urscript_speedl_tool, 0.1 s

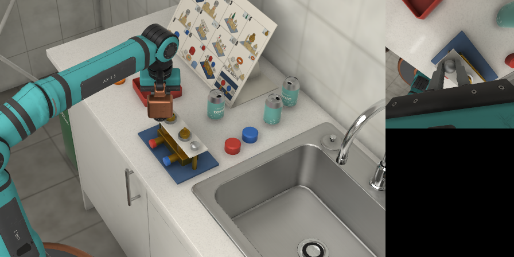R -73 1228 1327, 0 100 0, 100 0 3, 25. Camera 1335, 1 71 71, 100 -2 0

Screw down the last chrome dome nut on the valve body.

speedl(in_tool([0.000, 0.000, 0.000, -0.01, -0.01, 1.74]), a=5)
rq_move(255)
